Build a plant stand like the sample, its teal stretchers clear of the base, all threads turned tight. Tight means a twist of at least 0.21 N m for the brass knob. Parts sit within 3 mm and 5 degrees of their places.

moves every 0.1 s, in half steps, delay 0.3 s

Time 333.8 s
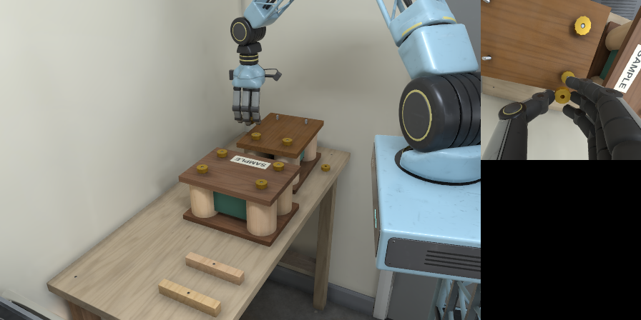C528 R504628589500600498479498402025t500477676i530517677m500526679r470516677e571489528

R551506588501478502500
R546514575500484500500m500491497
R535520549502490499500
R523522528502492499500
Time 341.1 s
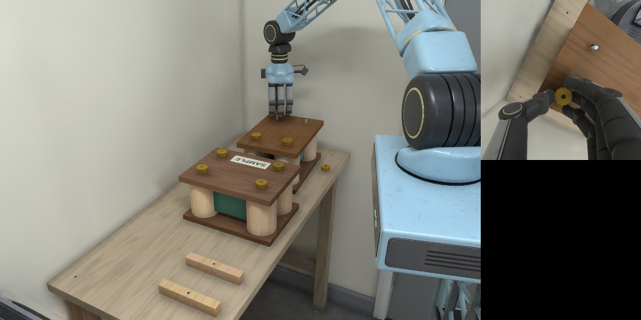C528 R528638622501600498503498400024t500479675i530515676m500527679r470514676e584509543

R500506493m500487496
R503506494
R503506498
R504504502
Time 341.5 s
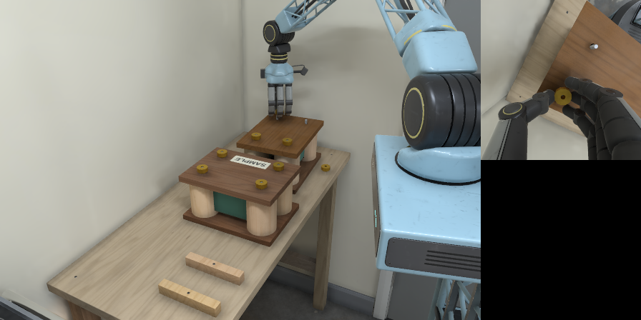C528 R528638622501600498503498400024t500478676i530516676m500526679r470515677e584508543

R502504503t500509497r500499500
R500504504i500499500m500487496
R496504505
R495502503
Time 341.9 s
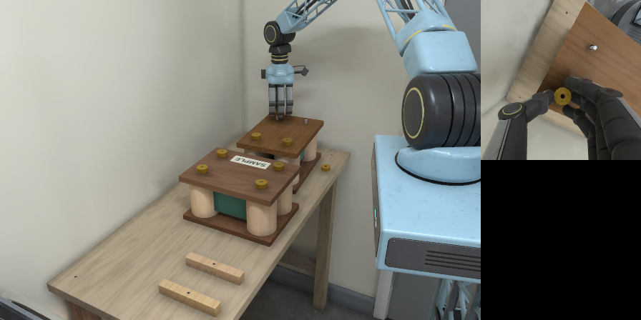C528 R529638622500600498503498400024t500478676i530516676m500526679r470515677e584508543

R496502500
R498504497t500506498m500486496
hold
Rt500505499i500501500m500487497r500501500
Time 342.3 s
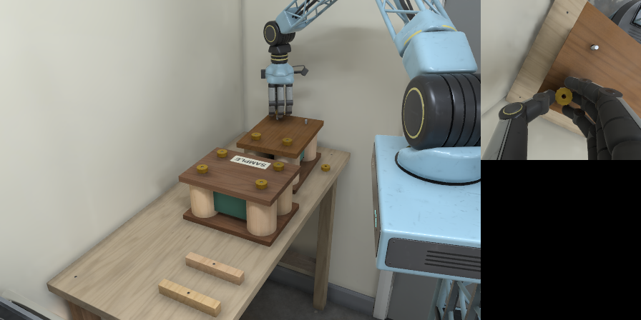C528 R529638622501600497503497400024t500480675i530515676m500527679r470514676e584509543

Rm500486496
hold
hold
R497500499
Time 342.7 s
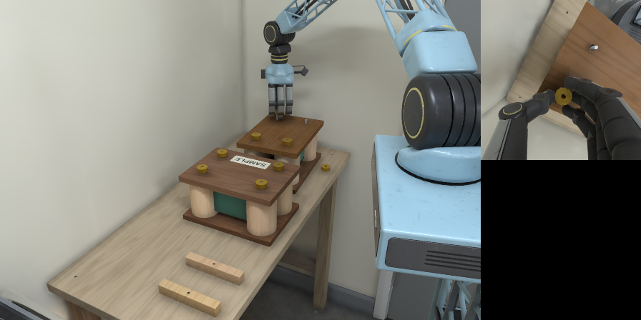C528 R529638622501600498503498400024t500479675i530515676m500527679r470514676e584509543

R497496499
R497490499
R495484499m500487497
R489484497
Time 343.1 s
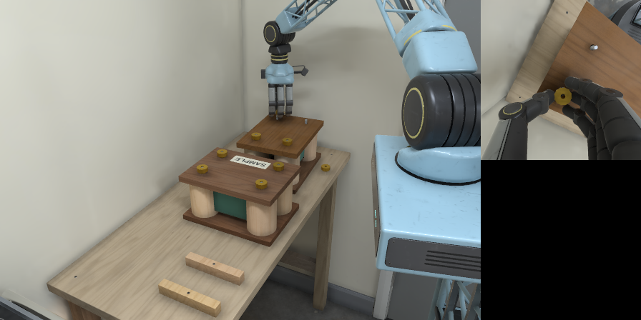C528 R528638622501600498503498400024t500478676i530516676m500526679r470515677e584508543

R482488497m500488497
R479492496m500489497
R485494497t500506498i500501501
R492496498r500501501
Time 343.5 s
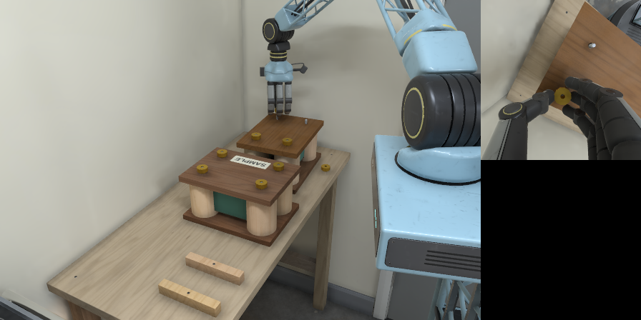C528 R526635622501600498503498400024t500478676i530516676m500526679r470515677e583507542

hold
Rt500505498
Rm500490497
R502498499t500504499i500501500r500501500
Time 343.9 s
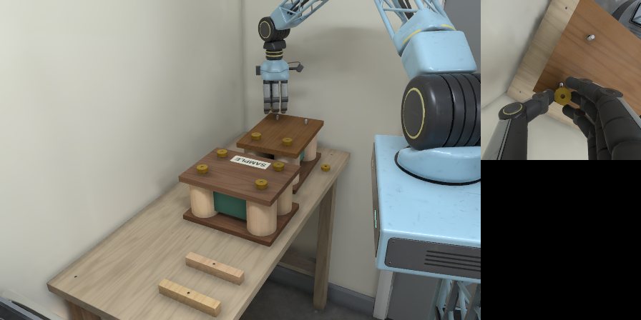C528 R524634621501600498503498400025t500478676i530517677m500526679r470515677e582507542

R502496496
R502492492
R505490476t500505498m500490497
R506492462
R509494448t500506498m500490497
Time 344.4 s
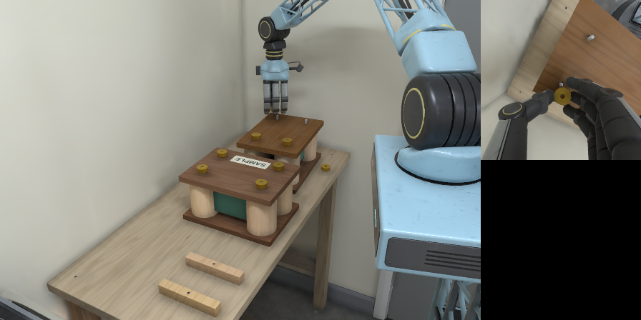C528 R524634621501600498503498400025t500477676i530517677m500525679r470516677e582506541

R511496443i500499500m500489497r500499500
R511498440t500508498
R511500443
R510506450
